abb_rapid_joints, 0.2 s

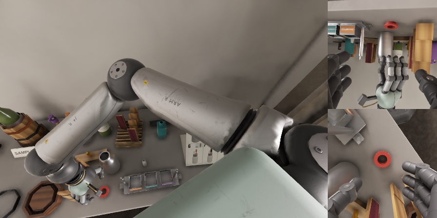R joints 91 -18 -118 85 -63 4 70, 377 148 129, 0 -1 -100, -56 83 -1, 62, tips 0 -41 145, 23 39 146, 0 39 147, -23 39 146. L joints -36 75 -66 129 52 11 -68, 230 214 146, 77 -51 -39, 55 84 0, 102, tips 0 62 146, 23 -58 147, 0 -58 147, -23 -58 147. Torso joints 843. Base. Head -30 50. Camera 119 -34 785, 56 -32 -77, -50 -87 0
T_ROB_R: MoveAbsJ [91.2,-17.9,-117.7,85.3,-62.6,3.6,69.9], vmax, fine, tool0;
T_ROB_R: g_MoveTo 62.4;
T_ROB_R: Set_thumb [0.0,-40.8,144.9];
T_ROB_R: Set_index [23.0,38.5,146.2];
T_ROB_R: Set_middle [0.0,39.3,146.6];
T_ROB_R: Set_ring [-23.0,39.2,146.4];
T_ROB_L: MoveAbsJ [-35.9,75.1,-65.7,129.2,52.2,10.5,-67.7], vmax, fine, tool0;
T_ROB_L: g_MoveTo 101.6;
T_ROB_L: Set_thumb [0.0,61.7,145.7];
T_ROB_L: Set_index [23.0,-57.6,146.9];
T_ROB_L: Set_middle [0.0,-57.6,146.9];
T_ROB_L: Set_ring [-23.0,-57.6,146.9];
Set_torso [842.6];
Set_base [0.0,0.0,0.0];
Set_head [-30.0,50.0];

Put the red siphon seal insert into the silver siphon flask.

T_ROB_R: MoveAbsJ [84.6,-17.6,-117.3,81.3,-64.1,-1.2,66.0], vmax, fine, tool0;
T_ROB_R: Set_thumb [0.0,-41.3,145.3];
T_ROB_R: Set_index [23.0,38.6,146.0];
T_ROB_R: Set_middle [0.0,38.7,146.5];
T_ROB_R: Set_ring [-23.0,39.2,146.3];
T_ROB_L: g_MoveTo 93.6;
T_ROB_L: Set_thumb [0.0,54.4,145.2];
T_ROB_L: Set_index [23.0,-55.2,146.9];
T_ROB_L: Set_middle [0.0,-55.2,146.9];
T_ROB_L: Set_ring [-23.0,-55.2,146.9];
Set_base [0.0,-0.1,0.0];
